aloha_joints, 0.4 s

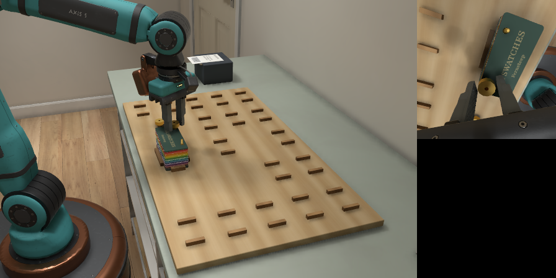R joints 0 -16 121 1 76 -144, 479 1 88, 0 1 -100, -59 -81 -1, 31. Camera 665 -916 565, -9 87 -49, 99 11 0
[0.003, -0.288, 2.105, 0.011, 1.324, -2.522, 0.28]

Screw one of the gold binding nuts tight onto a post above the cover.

[0.000, -0.287, 2.105, 0.011, 1.326, -2.519, 0.10]
